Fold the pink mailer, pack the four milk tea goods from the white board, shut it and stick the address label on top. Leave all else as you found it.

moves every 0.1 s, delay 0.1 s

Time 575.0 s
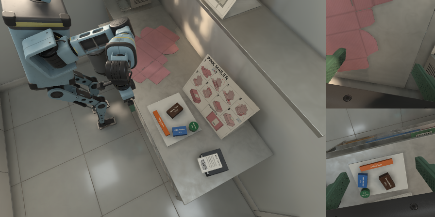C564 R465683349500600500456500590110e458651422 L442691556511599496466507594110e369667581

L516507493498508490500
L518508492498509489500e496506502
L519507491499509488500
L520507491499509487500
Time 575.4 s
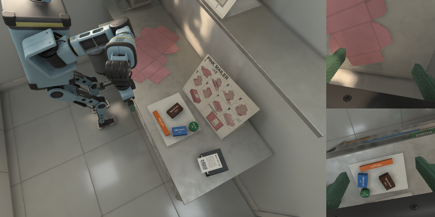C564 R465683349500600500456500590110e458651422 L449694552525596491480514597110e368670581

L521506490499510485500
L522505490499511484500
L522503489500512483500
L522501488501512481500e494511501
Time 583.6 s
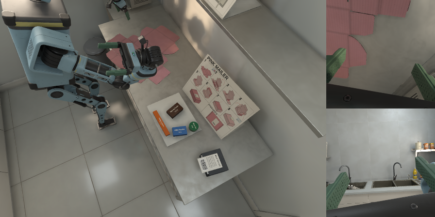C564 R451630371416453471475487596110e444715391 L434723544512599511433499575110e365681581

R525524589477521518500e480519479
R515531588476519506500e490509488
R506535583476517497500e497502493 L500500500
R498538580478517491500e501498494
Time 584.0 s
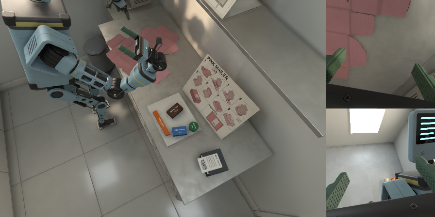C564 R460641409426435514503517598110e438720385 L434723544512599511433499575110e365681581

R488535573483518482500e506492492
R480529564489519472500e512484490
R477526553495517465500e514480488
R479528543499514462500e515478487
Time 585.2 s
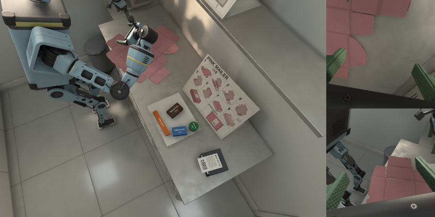C564 R449688457435554553542467584110e450698370 L434723544512599511433499575110e365681581

R514532492498488468500e503482488
R516530489498487470500e503484488
R517525487497486472500e502485488
R517523485496485475500e501486490
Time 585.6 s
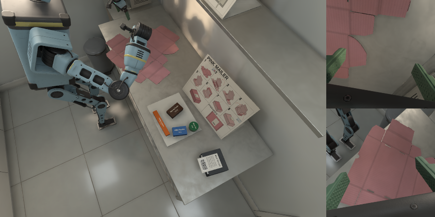C564 R456702453459581542507457590110e451691365 L434724544511599511433499575110e365681581

R517519484495485477500e500487490
R516517484495485479500e499489490
R516514484495486481500e499489490
R515512484494486483500e499490491
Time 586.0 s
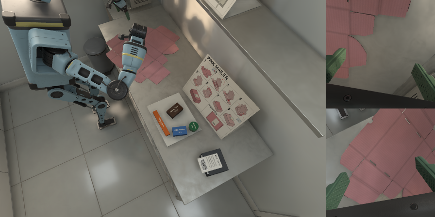C564 R463710446481594529472467590110e451686361 L434723544512599511433499575110e365681581

R514510484494487485500e499491492
R513508486494488487500e499492494
R512506487495489488500e498493494
R510505489495491490500e498494494
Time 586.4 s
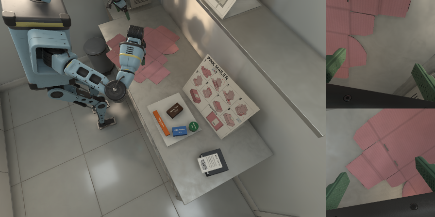C564 R470715439498598518449484585110e450682357 L434723544512599511433499575110e365681581

R508504490495492492500e499495495
R506503492496493493500e499496496
R505502493497495495500e499497496
R504501495498496496500e499497497
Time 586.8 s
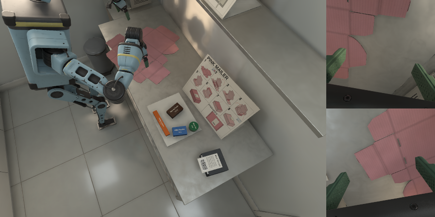C564 R473716435508599512439496579110e450680355 L434723544512599511433499575110e365681581

R503501497498497498500
hold
hold
R500500500
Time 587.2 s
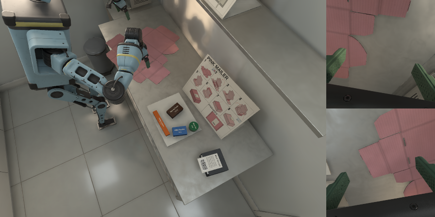C564 R474716434510599510436499577110e450680355 L434723544512599511433499575110e365681581

hold
hold
R512513509501499499460 L500510499500499499460
R524525519501498498460 L500521498501498499460
R529530523501498499460 L500525498501498499460
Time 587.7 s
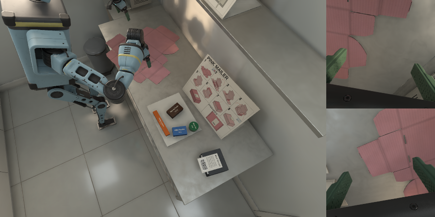C564 R478720437511599511435499576094e450681357 L433726544512599512433500574100e365682581

R529529523501498499460 L500523498500499499460
R528529522501498498460 L499523497500499499460
R528529523501497498460 L499524497501498499460
R529530523501497498460 L500524497501498499460
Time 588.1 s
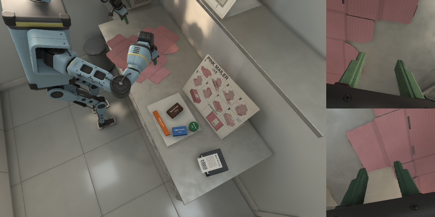C564 R492734448512598512432499573030e454688370 L433738542513598513431500572035e364688580

R529530523501498498470 L501524498501499499464
R529530523501498498500 L500524498501499499500
R528530523501498498500 L499524497500498499500
R529529523501498498500 L500524497500498499500
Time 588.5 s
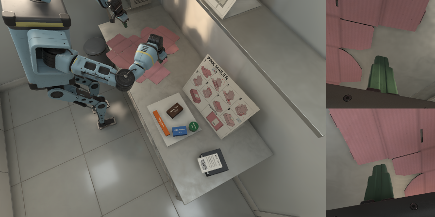C564 R503746457514598514430500571000e456692380 L433748542514598515429500571000e363692578

R527527521501498498500 L500522498
R516517513 L500513498
hold
R501499501
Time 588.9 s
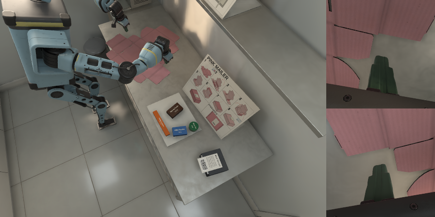C564 R512755464515598515428500570000e456695394 L433755541515598515428500570000e363696577

L500500500
R501502501 L500502501
R501511504 L500512502500499500500
R501521507 L500523502
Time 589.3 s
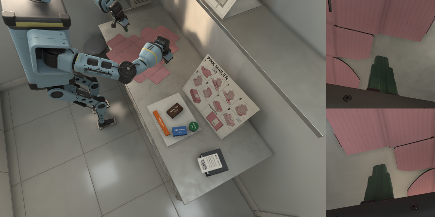C564 R512756465515598515428501570000e456695396 L433757541515598515428500569000e363696577

R502526508500499500500 L500528502
R502524507 L500526502
R501514504 L500516501
hold
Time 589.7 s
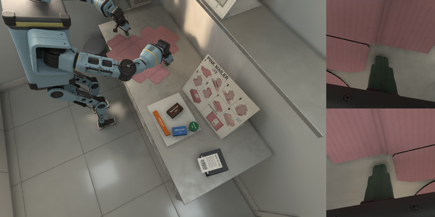C564 R513765468515598515428500569000e455698401 L433767542514598515428500569000e362700575

R500501500
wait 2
R499502499 L499501499
R499502498 L498501498
R498502497
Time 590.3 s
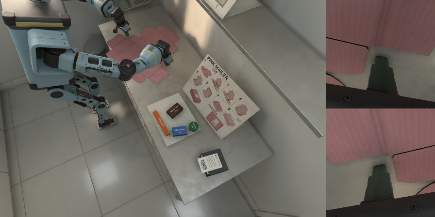C564 R513765468515598515428501569000e455698401 L433767541515598515428500569000e362701575

R497502497500500501500 L498502498500500500500
R497503497 L497502497
R496503496 L496502496
R493503493 L496502496
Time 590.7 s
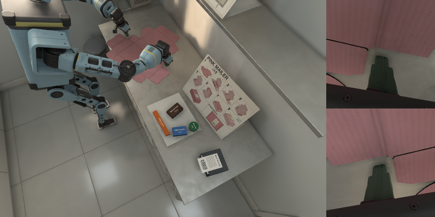C564 R512765467515598516428500569000e455698400 L433767541515598516428500569000e362701575

R490504490499501501500 L496503496
R486504488499503501500 L495503495
R482505486499505501500 L495503495
R480506485499506501500 L495503496499502501500
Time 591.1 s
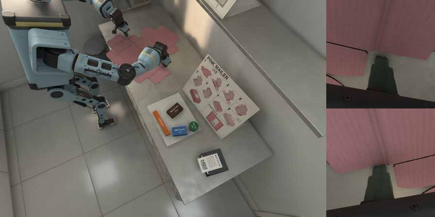C564 R508765464516598515430500571000e454699395 L432767540516597516428500569000e361701575

R479507484500506501500 L495503498499505501500
R476508483499506502500 L495502500500506501500
R475509483498507502500 L495503501500506501500
R474509483498507502500 L495502502500507502500
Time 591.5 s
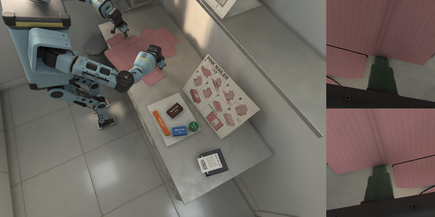C564 R499765457518597514438500578000e452701382 L430767539517597514433501575000e360700576

R473509483499507502500 L495502503500507502500
R472509483499507503500 L496502503500507501500
R471510483499506503500 L497502503501507500500
R472510483498506503500 L497502502501507501500
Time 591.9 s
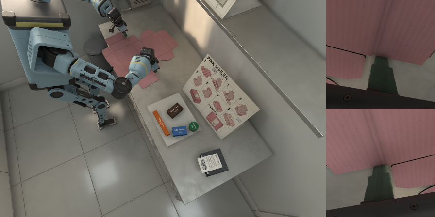C564 R490766452520597514446499584000e449701373 L429767540518598512442501581000e358699578

R471510483497507503500 L497501502501507501500
R473510485498506503500 L497501502501507501500
R475510486498505504500 L497501501500507501500
R481510489498504503500 L498501500500507500500
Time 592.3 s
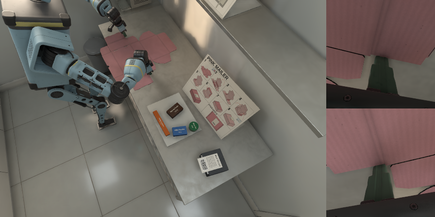C564 R481766447521597511454500589000e447702367 L428767540519598510451500587000e357698579

R482509490498503503500 L498501500501506500500
R486509493 L498502500501504501500
L499502500
hold
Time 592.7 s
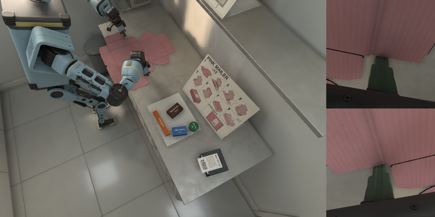C564 R478766445521597511456500590000e446702365 L428767540519598510456500590000e356698579

R495509497
R495508497499501503500 L499500500500500500540
R495504497501506507500 L500490500499500501540
R495499497503511512500 L501479498499500501540
R498493499505514514500 L500478490500500501540
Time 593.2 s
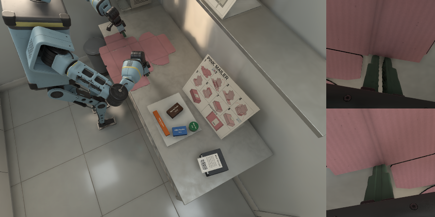C564 R477766444516598511462496592000e445702364 L428764540519598509456500590022e357696580

R502488501506514513500 L496486481500500501540
R502488501505514512500 L494494475499500501540
R502489502505514512500 L493499474499499501540
R504491503506514512500 L492502473499500502528
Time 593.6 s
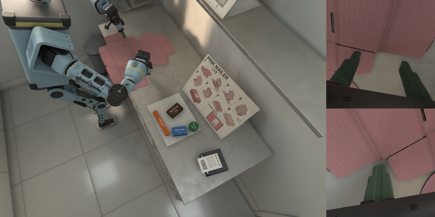C564 R477761444499599517484483597000e446700364 L426759532517598508456500590079e360697578

R505492503506514512500 L491502473
R505494504505514512500 L491502473500500501500
R506495506505514512500 L492502472500500501500
R508497507506513512500 L492502473499500501500
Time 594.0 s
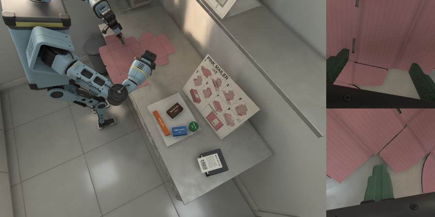C564 R479758446486595527509474596000e446701365 L422759520516598508456500590100e365700573

R509498506506513512500 L492502473499500501500
R509498506505514512500 L492502473
R509498507505514512500 L492501473499500501500
R510498508505514511500 L492502474499500502500
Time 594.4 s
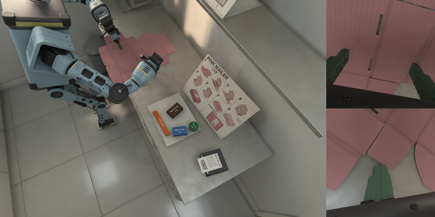C564 R483756449475589539534470589000e447703368 L419760508514599507456500590100e369704568

R510499508505514511500 L492502473
R510499507506514512500 L492501473500500501500
R510499507506514512500 L492501473499500501500
R509499507505514512500 L491502473
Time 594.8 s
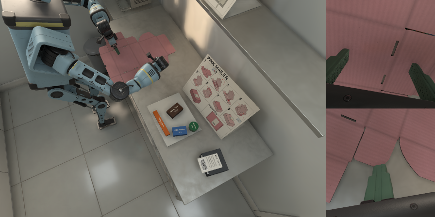C564 R487756452470581550554471579000e447704371 L416760498513599506456500590100e373706562

R508500508505514512500 L491502473500500501500
R508501508506514511500 L492501473500500501500
R508502508506514511500 L492501473499500501500
R507503507505514512500 L492501473499500502500
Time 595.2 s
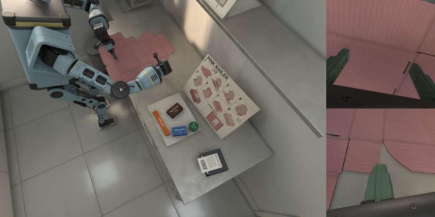C564 R491755456468569565577478561000e446707375 L412761484511599506456500590100e379711552

R505505508505514512500 L492501473
R504507508505513512500 L492501473e511503480
R505508508506514511500 L492502473499500501500e513498481
R504508509506514511500 L492502473e512499480
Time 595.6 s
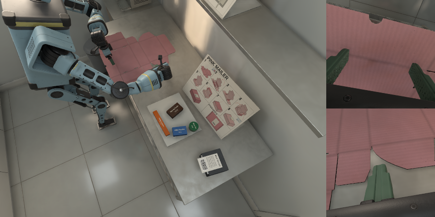C564 R494758459471558576590490542000e444711377 L408761472510599505456500590100e384712543

R503508507505513511500 L493501476500500501500
R502505504503508507500 L495500485
hold
L500500500499500500500
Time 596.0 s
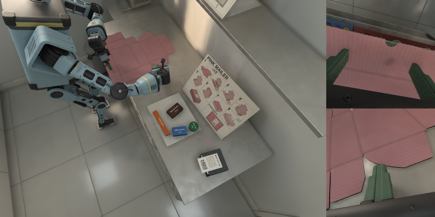C564 R495760462476550584596500527000e442714378 L405762464508600505456499590100e386712537

hold
L500502499
R501501500 L500509497
R501502500 L501517496
